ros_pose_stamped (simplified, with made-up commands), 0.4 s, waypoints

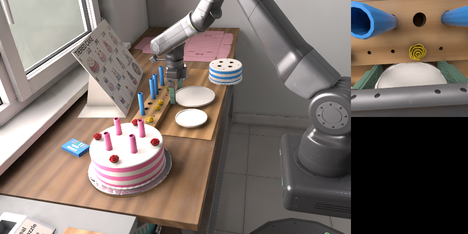R 570 -331 27, 0 0 -100, 0 -100 0, 110. Base. Camera 282 734 612, 23 -81 -53, -97 -24 -6
pose: {position: {x: 0.5704, y: -0.3310, z: 0.0274}, orientation: {x: 1.000, y: 0.001, z: -0.002, w: 0.002}}
gripper: {position: 0.1100}
base: {forward: 0.0000, left: 0.0000, turn_left: 0.000}

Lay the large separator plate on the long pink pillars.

pose: {position: {x: 0.5883, y: -0.3298, z: 0.0265}, orientation: {x: 1.000, y: 0.009, z: 0.001, w: -0.001}}
base: {forward: -0.0001, left: 0.0000, turn_left: 0.000}
